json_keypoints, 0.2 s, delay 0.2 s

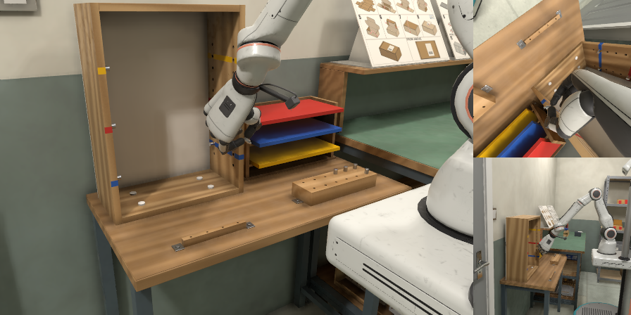R 641 33 172, 54 -63 -56, 24 75 -62, 0, tips 24 54 154, 26 80 156, 9 62 100, -14 58 89, -30 57 80. Base. Camera -181 561 480, 80 -49 -35, -52 -85 0
{"arm": {"points": [576.2, 109.1, 239.0, 638.4, 25.6, 178.5, 643.1, 40.5, 166.0], "thumb": [24.2, 53.6, 154.3], "index": [25.9, 80.1, 156.2], "middle": [9.4, 61.7, 100.0], "ring": [-14.1, 57.9, 88.7], "little": [-30.4, 56.6, 80.5]}, "base": [0.0, 0.0, 0.000]}

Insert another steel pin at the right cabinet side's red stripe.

{"arm": {"points": [641.0, 172.3, 246.4, 712.4, 83.1, 208.5, 716.0, 94.9, 192.8], "thumb": [24.3, 55.0, 153.7], "index": [25.7, 78.9, 155.6], "middle": [9.3, 61.7, 100.2], "ring": [-14.2, 58.2, 89.0], "little": [-30.0, 56.6, 80.5]}, "base": [0.0, -0.1, 0.000]}
